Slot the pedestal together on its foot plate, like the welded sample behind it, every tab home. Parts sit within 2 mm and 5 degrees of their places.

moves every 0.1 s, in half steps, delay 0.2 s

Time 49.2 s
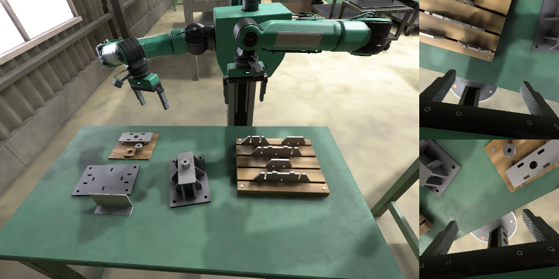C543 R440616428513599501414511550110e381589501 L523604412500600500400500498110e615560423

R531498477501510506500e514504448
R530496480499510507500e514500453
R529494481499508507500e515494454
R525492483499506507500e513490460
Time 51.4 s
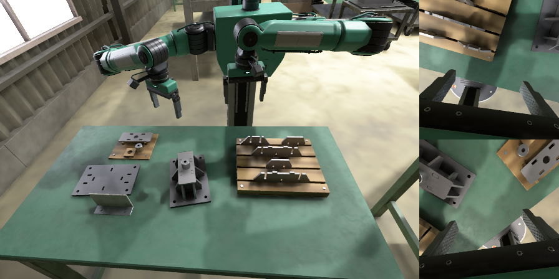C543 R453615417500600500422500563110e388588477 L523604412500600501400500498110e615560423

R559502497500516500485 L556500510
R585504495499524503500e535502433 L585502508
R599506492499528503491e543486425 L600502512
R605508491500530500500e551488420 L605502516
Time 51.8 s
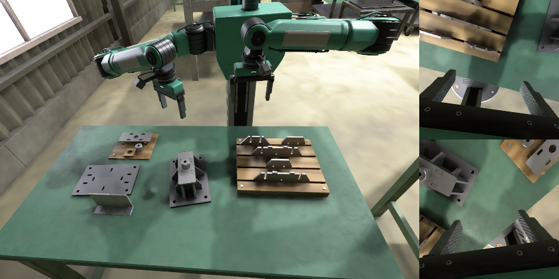C543 R461615416500600500427500569095e391589471 L531604413500600500400500498110e621560424

R606506493499532498490e557486422 L605502516
R605508494499532498500e562486424 L604502515
R606508493500532500491e570484422 L604502515
R606508493500532500500e576490425 L606504514502500499500
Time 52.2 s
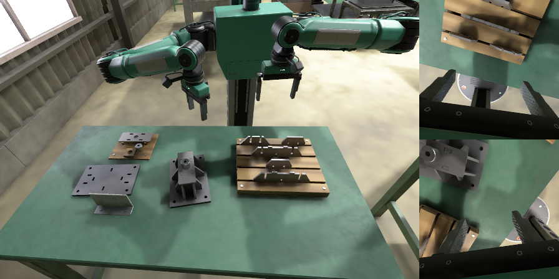C543 R484617414500600500446500584076e402586455 L554605416499600500400499498110e642563430

R606508493498532501490e581492430 L606502514
R606510493498532501500 L605502516
R605512494499532498491 L605502516
R602518493499532498500 L604502515
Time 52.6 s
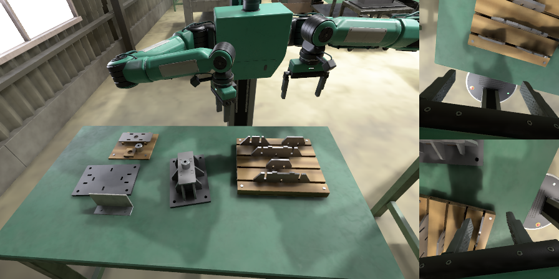C543 R508620412499600500468500595057e418583438 L577607418499600500400499498110e663566441

R599524492499530498492 L603504513
R584536493500528500500 L603504513
R563548497498528501494 L604502515e562514583
R533554499497524499500 L601502514500500500500
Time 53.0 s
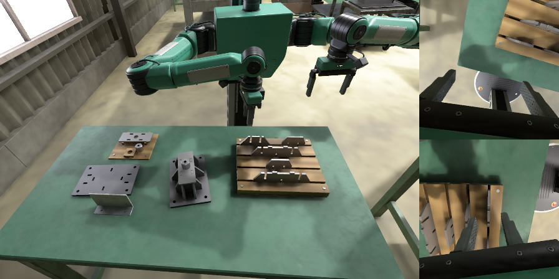C543 R530624410499600501491499600040e438584426 L600608421499600500400499498110e681571456

R508554503499518498500 L599502515
R496544502499510498500 L592502514
R495530503 L584500511
R496514502 L572500509
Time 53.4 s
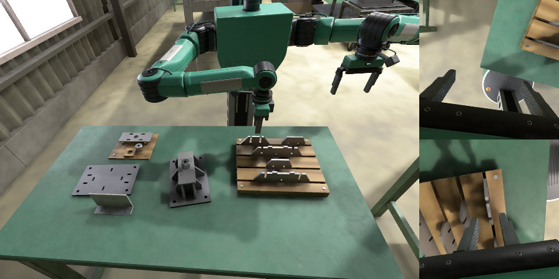C543 R537637409499600500508500600034e445591423 L626609424499600500400499498110e696576480

R498504501 L558500509
L542500508
L530500505
hold
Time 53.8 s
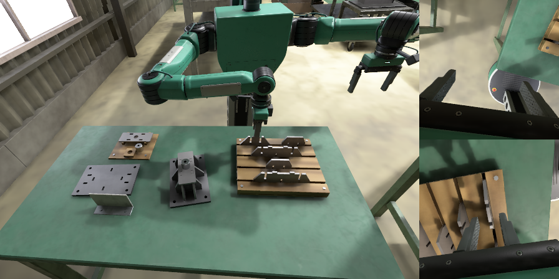C543 R537639409499600500508500600034e445592423 L638609426499600500400499498110e700578490

L504498503
hold
L496498502
L496498502
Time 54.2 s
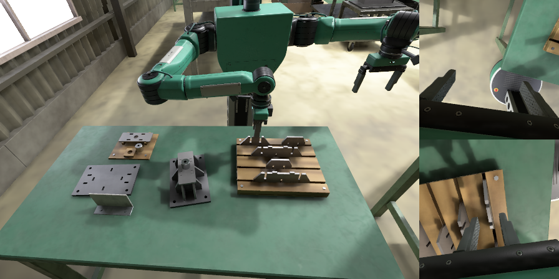C543 R537639409499600500508500600034e445592423 L642609426499600500400499498110e701579493

hold
R496498502 L496496502
R495498503 L495496503
hold
hold
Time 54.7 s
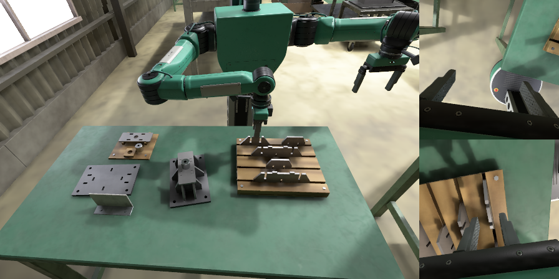C543 R536639409499600500508500600034e445592424 L641609426499600500400499498110e701579493

hold
R501516502
R503534501499502498491
R500542500
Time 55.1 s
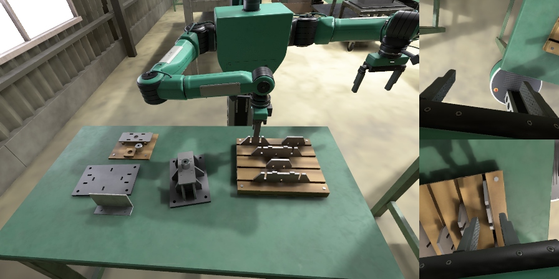C543 R536640409499600500508500600034e445592424 L641609426499600500400499498110e701579493

R498540501500500500495
R499534503
R499526503
R498514501
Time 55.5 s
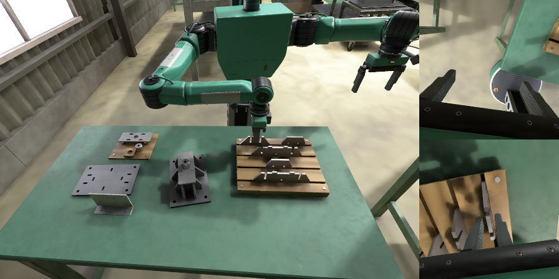C543 R537649409500600500508500600020e445597424 L641609426499600500400499498110e701579493

hold
hold
R499498503500500500480
hold
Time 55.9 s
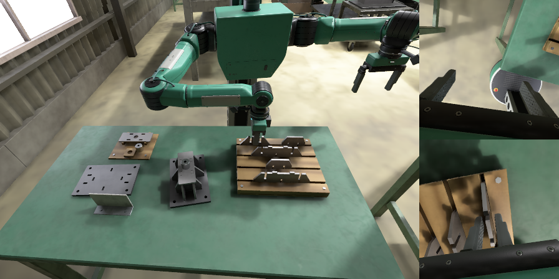C543 R537652409500600500508500600020e445599424 L641609426499600500400499498110e701579493

hold
hold
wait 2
R496476502
R496450502
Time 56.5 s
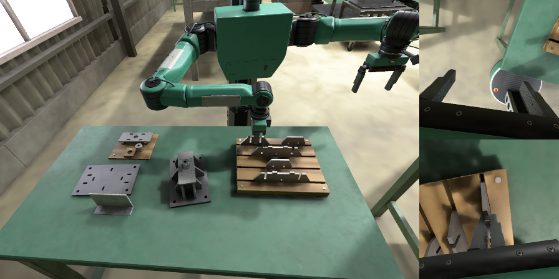C543 R537652409500600500508500600006e445599424 L641609426499600500400499498110e701579493

R498420501499502498500
R494402501499504498500
R471404497500514500500e478448505
R444418490500522500500e456450515
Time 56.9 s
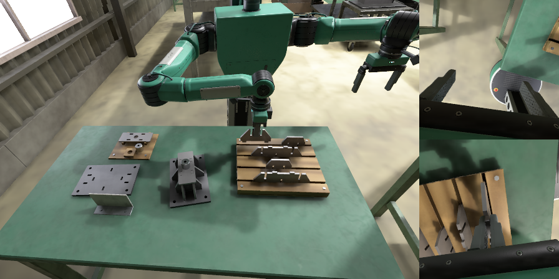C543 R536639409500600500509500600006e445594424 L641609426499600500400499498110e701579493

R418440483500526500500e438470527
R402462480500528500500e428488534
R397478478501528502500e427494542
R395488479501528502500e427494546
